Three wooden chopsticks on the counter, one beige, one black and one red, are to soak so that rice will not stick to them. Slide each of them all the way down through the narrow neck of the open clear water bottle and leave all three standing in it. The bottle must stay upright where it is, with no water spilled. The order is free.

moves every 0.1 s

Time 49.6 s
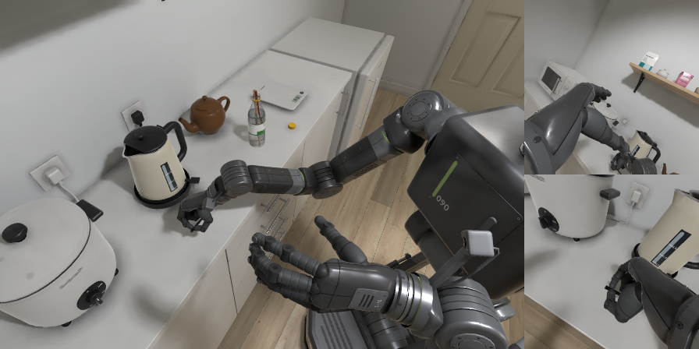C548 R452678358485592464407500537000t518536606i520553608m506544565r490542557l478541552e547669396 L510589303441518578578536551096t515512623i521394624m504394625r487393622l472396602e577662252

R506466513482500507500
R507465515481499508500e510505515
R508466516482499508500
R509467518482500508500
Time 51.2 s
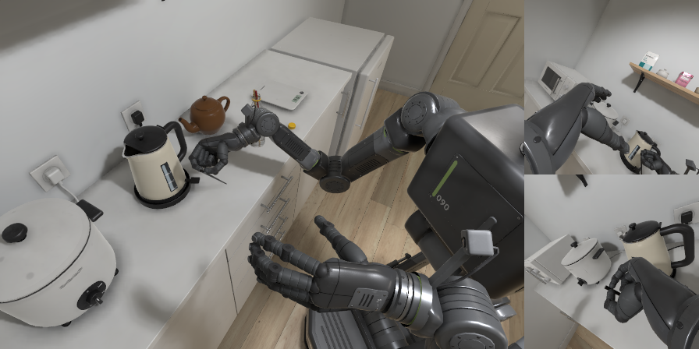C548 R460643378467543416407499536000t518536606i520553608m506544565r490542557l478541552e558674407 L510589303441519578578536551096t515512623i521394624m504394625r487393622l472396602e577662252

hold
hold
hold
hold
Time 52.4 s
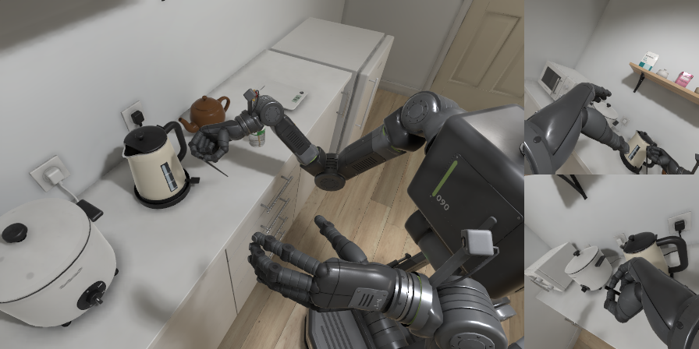C548 R461630380462540417409500542000t518536606i520553608m506544565r490542557l478541552e553671407 L510589303441519578578536551096t515512623i521394624m504394625r487393622l472396602e577662252

R506441509496506502500
R506440509496506502500
R506440509496507502500
R506440509496507502500
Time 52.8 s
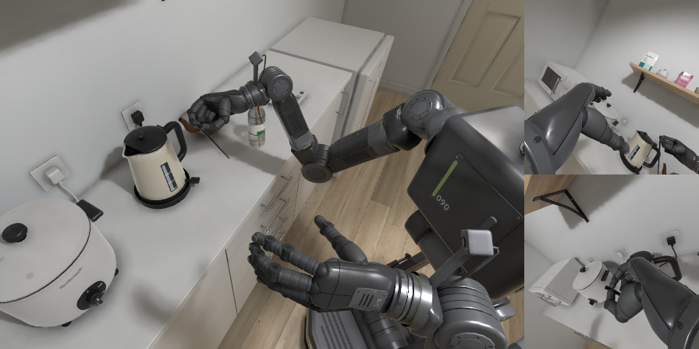C548 R462608384454535418413501549000t518536606i520553608m506544565r490542557l478541552e542662408 L510589303441519578578536551096t515512623i521394624m504394625r487393622l472396602e577662252

R507439509495507502500
R508441512495507503500
R509443516495508503500
R513449525495509504500
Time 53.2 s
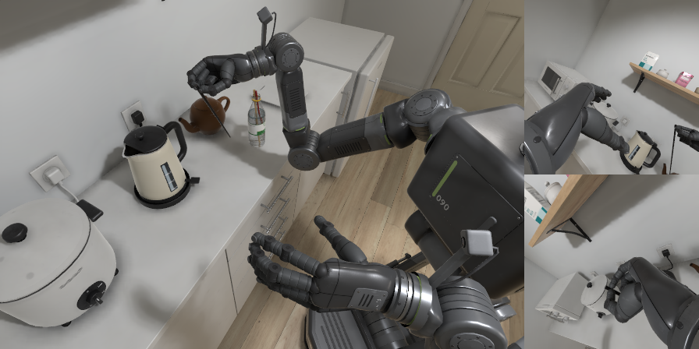C548 R464586389445528421418501558000t518536606i520553608m506544565r490542557l478541552e531649409 L510589303441519578578536551096t515512623i521394624m504394625r487393622l472396602e577662252

R516456534494510504500
R520469543494511505500
R522480550494511505500
R524491553494511505500
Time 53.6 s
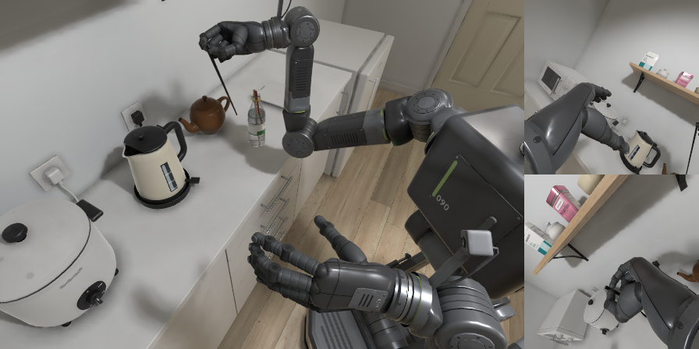C548 R470573404433518428427502568000t518536606i520553608m506544565r490542557l478541552e529642415 L510589303441519578578536551096t515512623i521394624m504394625r487393622l472396602e577662252

R524498554494510505500
R524502553495510505500t501503499i500497498r500501500
R523503554496510505500i500498499l501500501
R523503554496511505500t501502500m500500502r500500501
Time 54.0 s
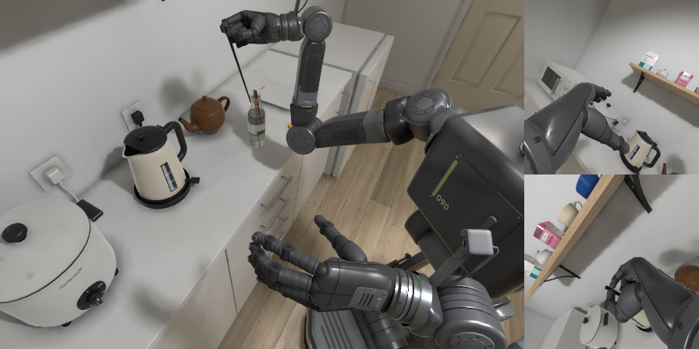C548 R478573426423509437436503577000t518536606i519553608m506544565r490542557l478541552e533645421 L510589303441519578578536551096t515512623i521394624m504394625r487393622l472396602e577662252

R523503554496510506500r500499502l500499502
R523503554496510506500m500500502l500499502
R522503552496510505500t500503499i500497499
R520503547496509504500
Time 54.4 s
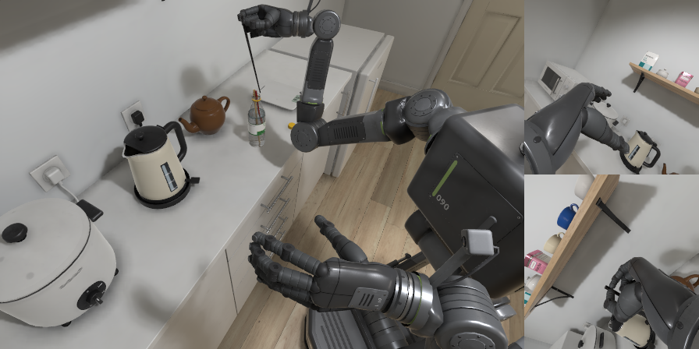C548 R486574447415500447447503585000t518536606i519553608m506544567r490541560l478540554e537648425 L510589303441519578578536551096t515512623i521394624m504394625r487393622l472396602e577662252

R517503540497508504500t500504499i501496498l501500500
R514502531498506503500m500500499r500501499l501500499
R510500522499505502500
R506499512499503501500
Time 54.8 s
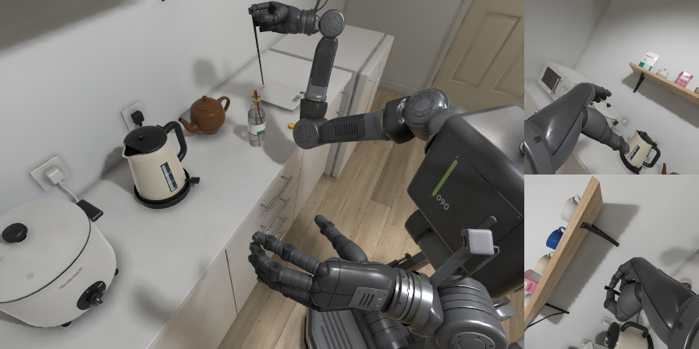C548 R491575461411495454454504589000t518536607i519553608m506544566r490542559l479540554e539648427 L511589303441519578578536551096t515512623i521394624m504394625r487393622l472396602e577662252

Rt500502499i500497498m500500501
Rr500500501l500500501
hold
Rm500500501r500499501
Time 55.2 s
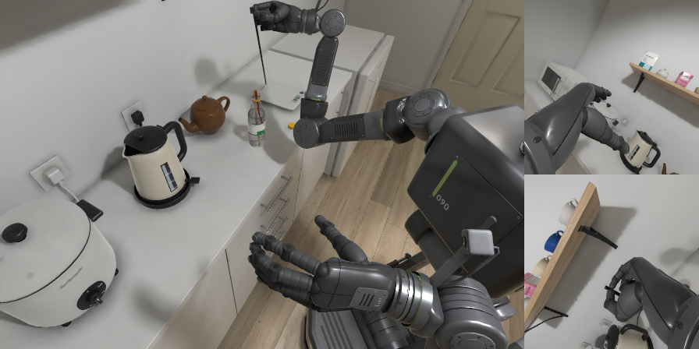C548 R491575462411494455455504589000t518536607i519553608m506544567r490542560l478540554e539648428 L511589303441519578578536551096t515512623i521394624m504394625r487393622l472396602e577662252

hold
hold
R501501500501500503500
R501504501502500506500
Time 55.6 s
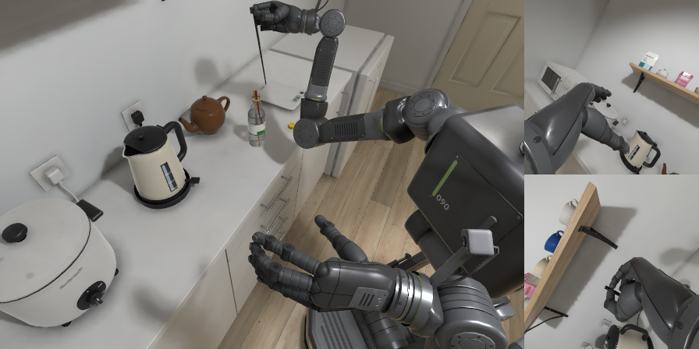C548 R491575462411493455455503589000t518536607i519553608m507544567r490541560l478540554e539648427 L511589303441519578578536551096t515512623i521394624m504394625r487393622l472396602e577662252

R500507502502500508500
R500509503502500507500
R500512501501500505500
R499514499
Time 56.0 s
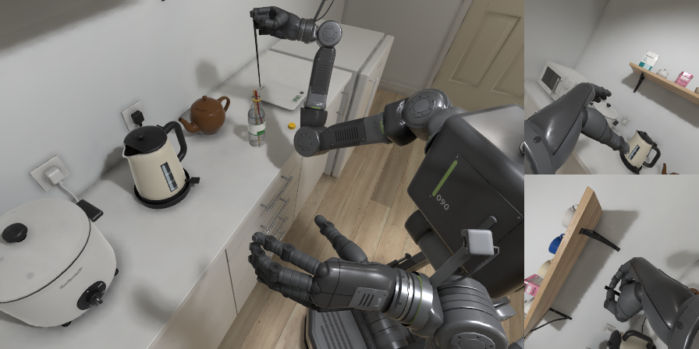C548 R491579464412487455455498589000t518536607i519553608m507544567r490541560l478540554e540653422 L510589303441519578578536551096t515512623i521394624m504394625r487393622l472396602e577662252

R497513497
R497509497
R498505497
R499501498
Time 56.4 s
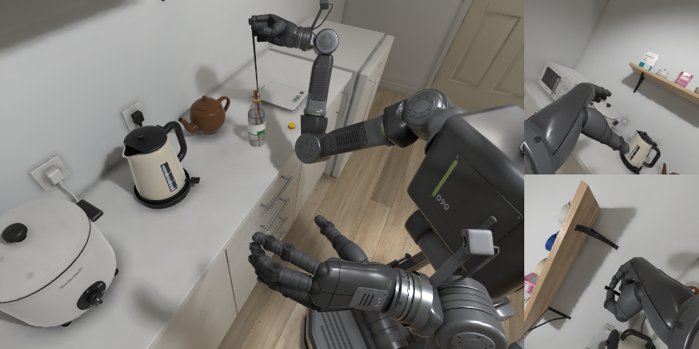C548 R490583463412486455455497589000t518536607i519553608m507544567r490541560l478540554e541656418 L511589303441519578578536551096t515512623i521394624m504394625r487393622l472396602e577662252

hold
hold
hold
hold
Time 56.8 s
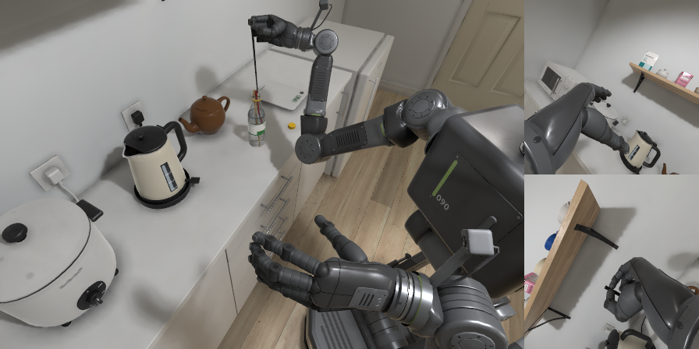C548 R490583463412486455455497589000t518536607i519553608m507544567r490541560l478540554e541656418 L511589303441519578578536551096t515512623i521394624m504394625r487393622l472396602e577662252

hold
R501501499
R501503499
R501507499
